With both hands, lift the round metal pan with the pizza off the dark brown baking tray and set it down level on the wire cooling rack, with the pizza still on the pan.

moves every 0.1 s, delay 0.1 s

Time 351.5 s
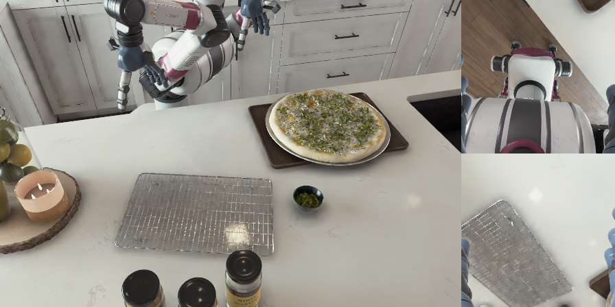C541 R433634470500600500552500586126t500425645i523574647m500574647r477574647e479611525 L511638563500600500448500414126t500576645i523426647m500426647r477426647e543612629

hold
R500500499
R500501496499499500500
R501503491497498501500
R503506485495497501500
R505508479494496501500e501501500
R507509472492494501500e500500500
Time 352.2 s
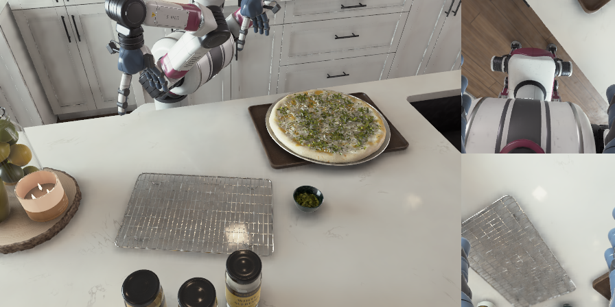C541 R434635467499600497550503586126t500425645i523574647m500574647r477574647e479612524 L511638563500600500448500414126t500576645i523426647m500426647r477426647e543612629

R509510466489493501500e500500499
R513511461487493501500e502502499
R518512456485493500500e502502500
R523512451484493499500e502502500
R527511448482494498500e503503499
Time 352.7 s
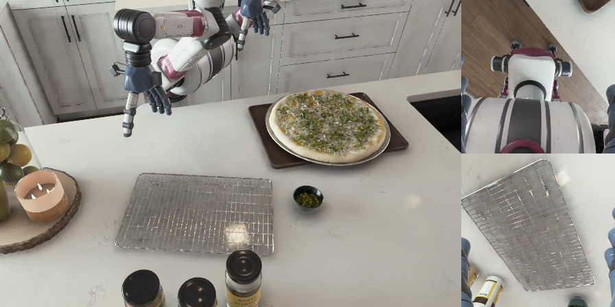C541 R440641446500597477538522590126t500425645i523574647m500574647r477574647e479613523 L511638563500600500448500414126t500576645i523426647m500426647r477426647e543612629

R531510447480495497500e504503500
R535509447479497496500e504503501
R538507448478499494500e505504502
R539504450477502493500e505504502
R539501454477505491500e505504502
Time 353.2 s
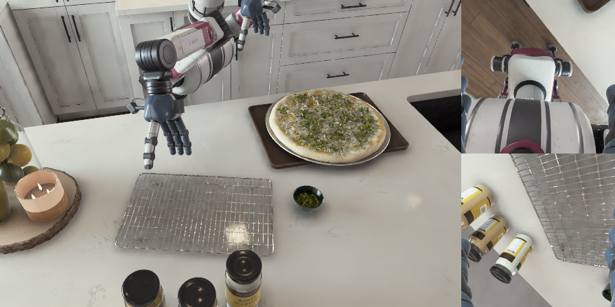C541 R458646417508583445534549580126t500425645i523574647m500574647r477574647e481614522 L511638563500600500448500414126t500576645i523426647m500426647r477426647e543612629

R537498458477508490500e506505501
R534495462478510489500e506505502
R531492467478513487500e506505502
R529489473477514485500e507505504
R528487478476514484500e507505505
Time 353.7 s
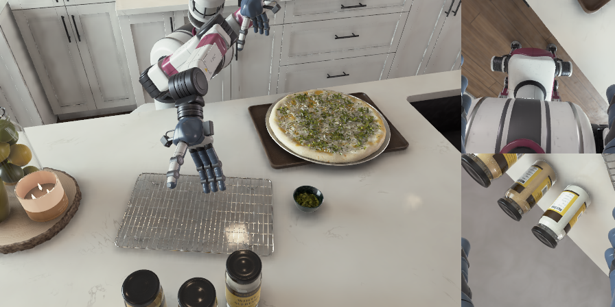C541 R477644394509553416557567548126t500425645i523574647m500574647r477574647e484617522 L511638563500600500448500414126t500576645i523426647m500426647r477426647e543612629

R525484484476514482500e506505503
R525483490476513480500e506505502
R527483496476512479500e506505502
R527483503476510478500e505505501
R528486508476508477500e505506499
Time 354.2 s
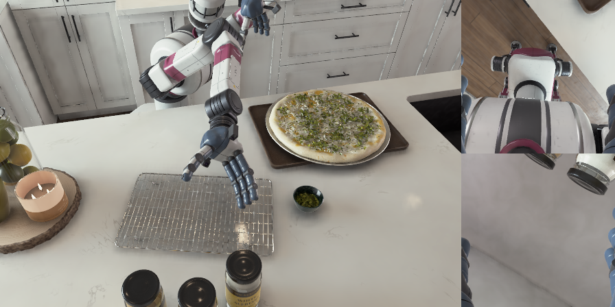C541 R491636386496512401585553503126t500425645i523574647m500574647r477574647e487621523 L512638563500600500448500414126t500576645i523426647m500426647r477426647e543613628

R531493511478507476500e503506496
R533506512483507475500e499505490
R532519512492507476500e496504484
R528527510503507479500e491501479
R525530508512507481500e487500476
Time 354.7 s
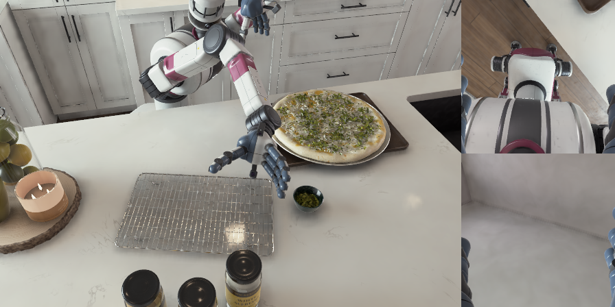C541 R507635392480486403597507478126t500425645i523574647m500574647r477574647e488623519 L511638563500600500448500414126t500576645i523426647m500426647r477426647e543612629

R523529507518506482500e484499476
R521525509521504484500e482498476
R518519513523502484500e482497477
R517516515525501484500e483499479
R516511515525499485500e484499481
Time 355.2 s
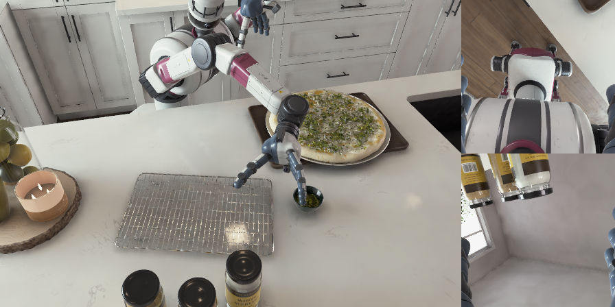C541 R517649397470520407593486467126t500425645i523574647m500574647r477574647e480623507 L511638563500600500448500414126t500576645i523426647m500426647r477426647e543612629

R514505516524497485500e482498484
R512500517523496486500e484500485
R510497517522494487500e485499486
R509495516521493487500e486500486
R507491514518493487500
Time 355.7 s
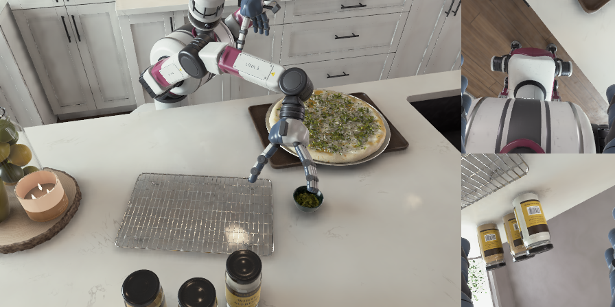C541 R526654408487569429590477462126t500425645i523574647m500574647r477574647e471622498 L511638563500600500448500414126t500576645i523426647m500426647r477426647e543612629

R505489513515493489500
R504489511513493490500
R503490509511494491500
R501491507508495493500
R501493506506496495500
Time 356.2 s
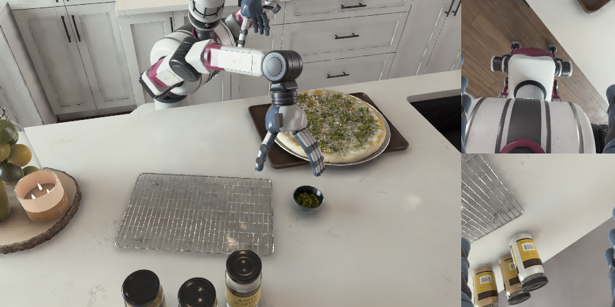C541 R529649415511586450589469466126t500425645i523574647m500574647r477574647e465622493 L511638563500600500448500414126t500576645i523426647m500426647r477426647e543612629

R501496503504497496500
R500499501
hold
hold
hold
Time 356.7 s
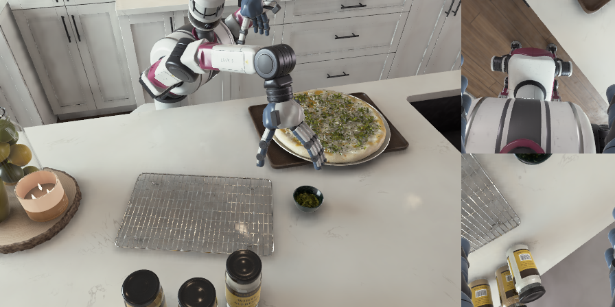C541 R530647417518588457588466468126t500425645i523574647m500574647r477574647e463622492 L511638563500600500448500414126t500576645i523426647m500426647r477426647e543612629

hold
R500500505503501499500 L508500500497504499500
R500500510506501497500e493501495 L518501501494508498500
R499501517510502495500e485503488 L530502502490513496500
R498503521513502494500e479505485 L539503502486517495500
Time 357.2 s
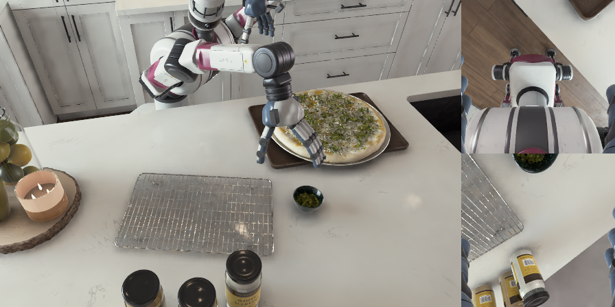C541 R530647420521590462587465465126t500425645i523574647m500574647r477574647e462622492 L517638563502600494441496419126t500576645i523426647m500426647r477426647e545614631

R497505526515503492500e475505481 L548507502483521494500
R497507530518503491500e471508481 L554510503481523493500
R497510531519503491500e471513479 L557514502480524493500
R497511531519503491500e469513482 L557517502480525493500
R497515532519503491500e469516482 L556520503480524493500
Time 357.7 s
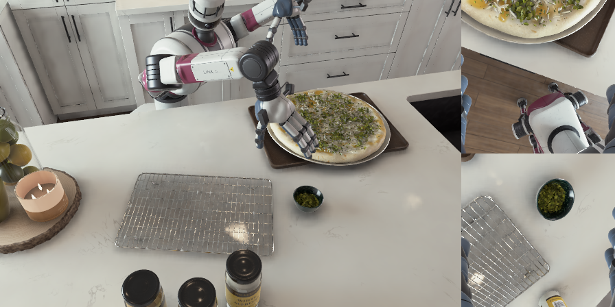C541 R529650436533594488579466449126t500425645i523574647m500574647r477574647e448626482 L544644564503591459413483455126t500576645i523426647m500426647r477426647e562630649

R498518531519503491500e471524479 L557523502480524493500
R497520530519503491500e472530478 L556526502481523492500
R497522529519502491500e473533480 L554529502482523493500
R497523529518502491500e473536482 L552531502482523493500
R497526529518503491500e474538485 L552534501482522493500e503527510
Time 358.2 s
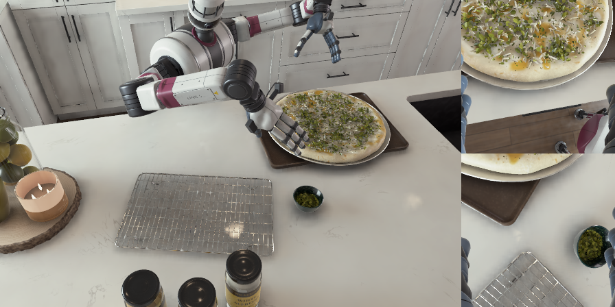C541 R527659451547587513571471436126t500425645i523574647m500574647r477574647e432639471 L571655564491574433401486498126t500576645i523426647m500426647r477426647e571658668

R497528528518503492500e473534489 L552535500482521493500e502540504
R497526527517502492500 L548534502482520494500
R499527524515502493500 L544537501485518495500
R499524521513501494500 L538531499487516495500
R497519517511501495500 L527522499490512496500
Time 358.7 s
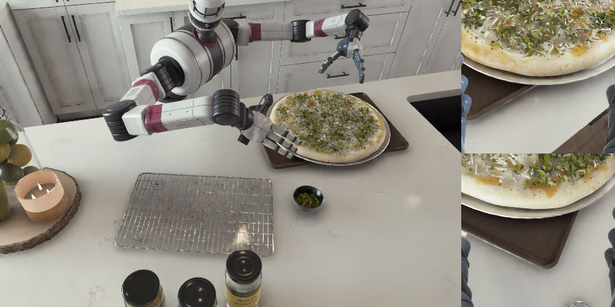C541 R526673467561571535563482425126t500425645i523574647m500574647r477574647e418655466 L600675565467551420409505541126t500576645i523426647m500426647r477426647e572679667

R499516512508501496500 L520518499493508497500
R500511508505500498500 L513513499495505498500
R499507505504500499500 L507508500497504498500
L503503500
hold
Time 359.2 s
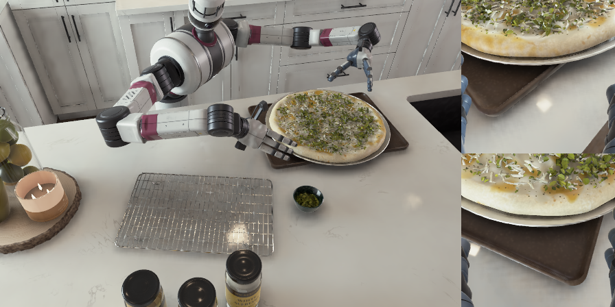C541 R526679473565563542562488422126t500425645i523574647m500574647r477574647e412660465 L608682565458544420416514552126t500576645i523426647m500426647r477426647e573683658

hold
hold
R503502503 L496501496
R506504507 L492502491
R509506510 L489503487
R510508511 L486503485
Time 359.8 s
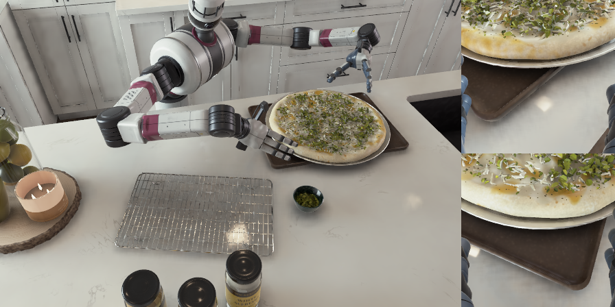C541 R527680474565563542562488422126t500425645i523574647m500574647r477574647e413660465 L606683563459544420416514552126t500576645i523426647m500426647r477426647e573683658

R512511511 L487505483
R513512510 L490508483
R512511508 L492509485
R510510507 L493507488
R507508505 L495504492
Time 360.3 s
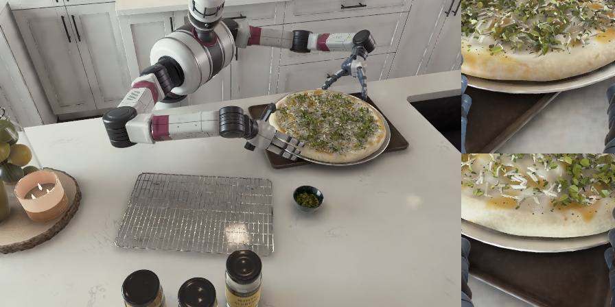C541 R533685480565563542562488422126t500425645i523574647m500574647r477574647e417660465 L600686554459544420416514552126t500576645i523426647m500426647r477426647e573686655

R506506504 L497503494
R505503503 L498503495
R503502502t500502501 L498502496
R502501501
Rt500503501
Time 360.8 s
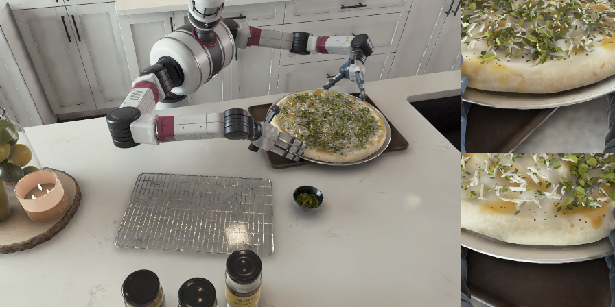C541 R536688481565563542562488423126t500423644i523574647m500575646r477574647e419660464 L599688551459544420416514552126t500576645i523426647m500426646r477426647e573687654

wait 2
R501497500500500499500 L500496500
R501492500499500499500t500503502m500499501 L500492500499500500500
R500484500499501498500t500503502 L499484500498500499500
R500476501498501498500 L498476500498500498500
R499470501t500503501m500498500e502494501 L498471500
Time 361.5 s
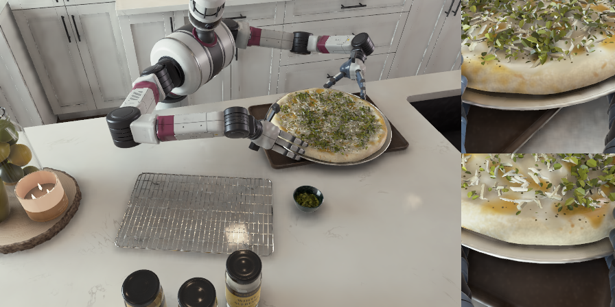C541 R536687481565563542562487423126t500424645i523574647m500575647r477574647e419660464 L599687551459544420415515551126t500576645i523426647m500426646r477426647e573686654

R500470501499500499500 L498471500m500501500
R501477501m500499500 L499477499
R501481501 L499483500
R500489501 L498490500
R500494501 Lt500499500
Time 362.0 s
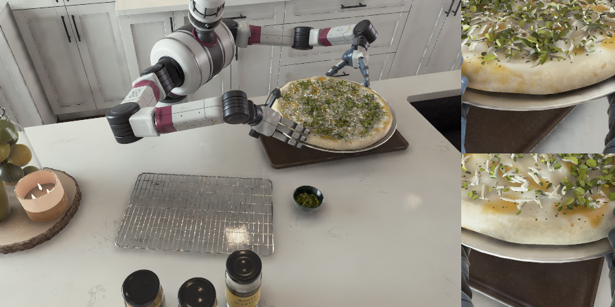C541 R536673481566563541561485423126t500425645i523574647m500574647r477574647e420656465 L599673551460543419415516551126t500576645i523426647m500426646r477425646e574680652

Lm500500501r500502501
hold
Rt500501501
R500498501
Lm500501500
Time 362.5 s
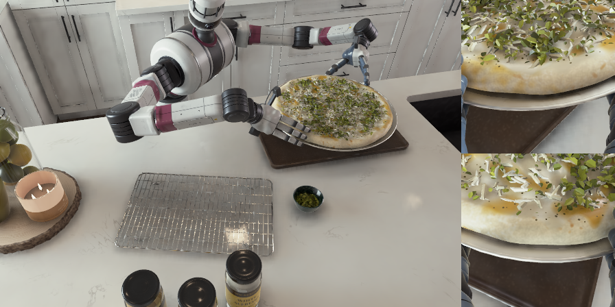C541 R536673481566563541561485422126t500425645i523574647m500574647r477574647e420656465 L599672551460543419415516551126t500575645i523426647m500426647r477425646e574680652

Rt500502500r500501500 Lt500500501
Rm500500499 Lr500503501
Rm500501500
Rt500501500
L499498500499501498500
Rt500500501m500499500r500500499 Lt500499500
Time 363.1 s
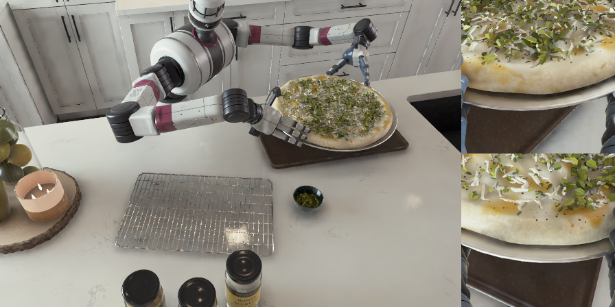C541 R536673481566563541561485422126t500425645i523574647m500575646r477574647e420656465 L599672551460543419415516551126t500576645i523426647m500426647r477426647e574680652

Rm500499500
hold
Rt500501500
hold
Rt500502500
Lt500501500
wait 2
Rr500501500 Lr500501500
Lt500499500
hold
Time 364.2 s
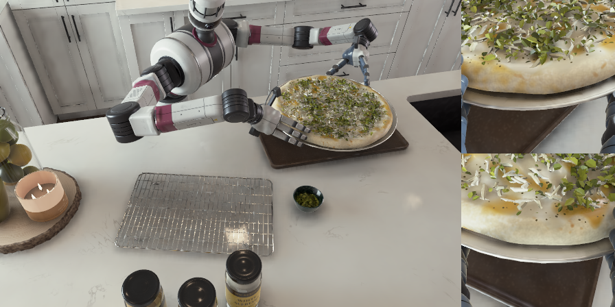C541 R536673481566563541561485422126t500425645i523574647m500574646r477574646e420656465 L599672551460543419415516551126t500576645i523426647m500426647r477427647e574680652

Rr500501500
hold
Lr500500501
Rt500500501
Rr500501500
Lr500501500
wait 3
Rt500502500
hold
Rr500501499
hold
hold
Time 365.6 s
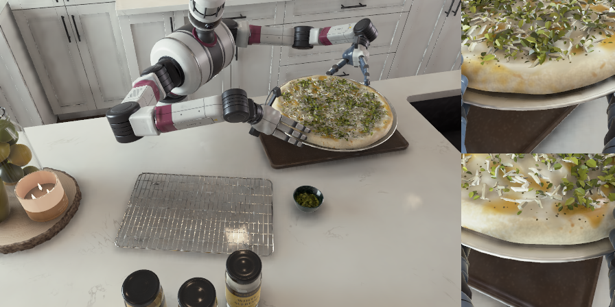C541 R536673481566563541561485422126t500425645i523574647m500574646r477574647e420656465 L599673551460543419415516551126t500575645i523426647m500426647r477426647e574680652

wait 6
Rt500500501
hold
hold
hold
hold
Rt500502500
hold
Rt500502500
hold
hold
hold
hold
hold
Lr500501501
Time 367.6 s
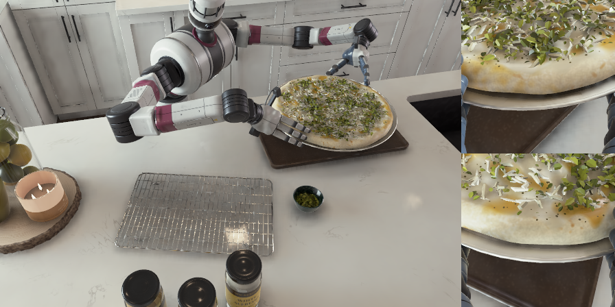C541 R536673481566563540561485422126t500425645i523574647m500574646r477574646e420656465 L599673551460543419415516551126t500575645i523426647m500426647r477426646e574680652

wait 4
Lr500501500
hold
Rr500500501
hold
hold
Rr500499500
hold
Rt500500501
Rr500500499
hold
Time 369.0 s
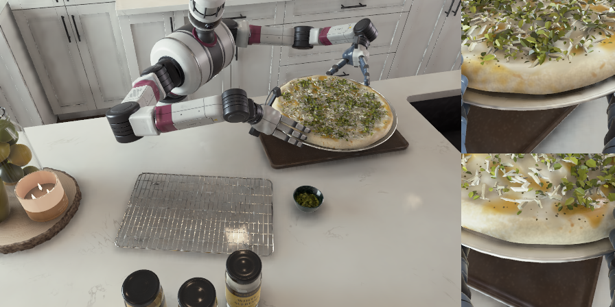C541 R536673481566563540561485422126t500424645i523574647m500574646r477574647e420656465 L599673551460543419415516551126t500575645i523426647m500426647r477426647e574680652

hold
hold
Rt500503500
hold
hold
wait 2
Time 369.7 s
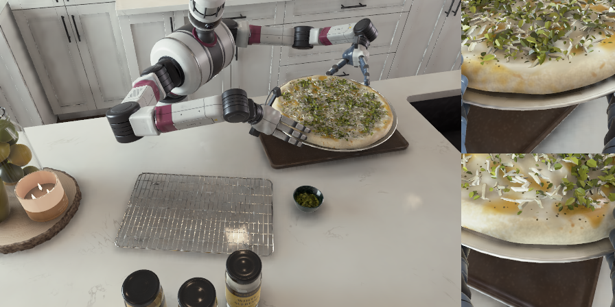C541 R536673481566563541561485422126t500425645i523574647m500574646r477574646e420656465 L599673551460543419415516551126t500575645i523426647m500426647r477426647e574680652

hold
Rt500501501r500500501
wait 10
Rr500499499
hold
hold
hold
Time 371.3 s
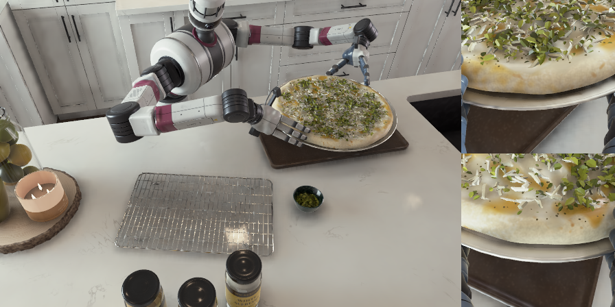C541 R536673481566563540561485422126t500424645i523574647m500574646r477574646e420656465 L599673551460543419415516551126t500575645i523426647m500426647r477426647e574680652

hold
hold
Rr500500501
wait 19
Lr500500499
hold
hold
hold
Lr500500501
R499497500 L498498499
R496497498 L495498496
R491497495r500499499 L491498493
R485496491 L485497488499502499500
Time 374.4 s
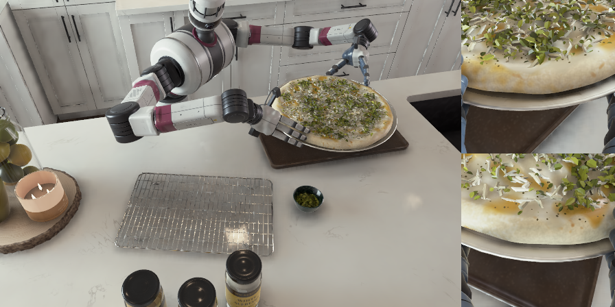C541 R535673481566563540561485422126t500424645i523574647m500574646r477574647e420656465 L598673550460543419415516551126t500575645i523426647m500426647r477425646e574680652

R479496487500501499500 L480497483
R472497482 L474497477499502499500r500501501
R466497479499501499500 L469498473499503499500
R461496475499502499500r500500501 L464498469r500502501
R457496472 L461497466499503499500m500500499r500502500
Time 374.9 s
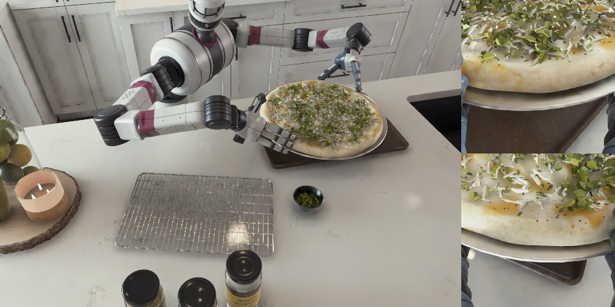C541 R523673472568562539559485421126t500424645i523574647m500574646r477574646e409660466 L588673540458543420416516553126t500575645i523426647m500426647r477425647e573681648

R456496471499501500500t500501501r500500501 L460497464499504499500
R456497471499502500500 L459497464r500502500
R456497472 L459498465498503499500m500500501
R456497472499501500500 L459497465498503499500m500500501
R457497471499502500500t500501500 L460498464499503499500
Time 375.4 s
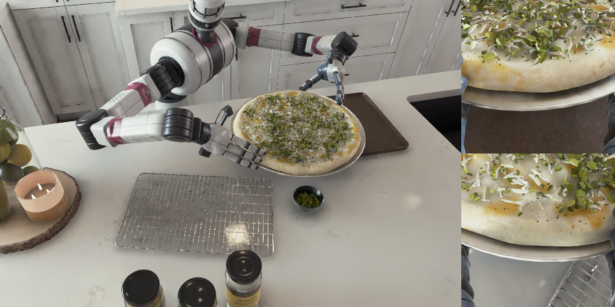C541 R502673458569563536556485419126t500424645i523574647m500574646r477574647e394666469 L569673523455544422418516556126t500576645i523426647m500426646r477426646e572681636

R457497471499502500500 L459498464499503499500
R456497472498501501500 L459498464499503499500
R456497472498501501500t500501500 L459497464498503498500
R457496472499502501500 L460497464498503498500
R456497472499502501500 L459498464499503499500
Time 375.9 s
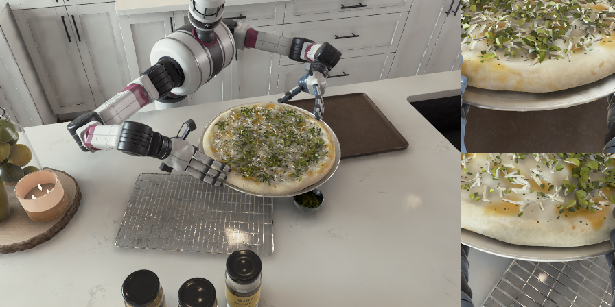C541 R477673440570564533553485416126t500425645i523574647m500574646r477574647e386671472 L547673502452543424421516559126t500576645i523426647m500426647r477426646e567678619

R456497472498501501500 L459498464499503499500
R457497472498501501500 L459498464498503499500
R457497472499501501500 L459497464498503499500r500501501
R458499473499501501500 L460500465499503499500
R462505475498501500500 L464505469
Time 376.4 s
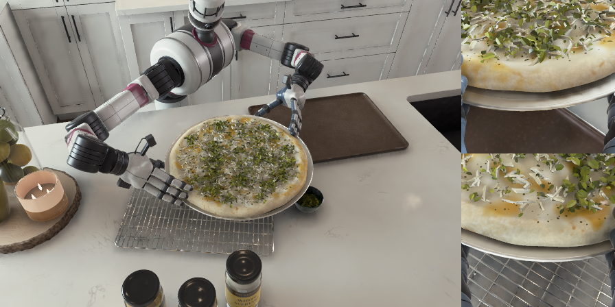C541 R453672424570566529549486414126t500425645i523574647m500574646r477574647e386670472 L526673483448543426424516563126t500576645i523426647m500426647r477426646e556675600

R468511480498501500500 L469511473498502499500
R476516485 L476516479498502499500r500502501
R482518489499500501500 L482519485
R490517495 L489520492
R496515499 L494519497499501499500
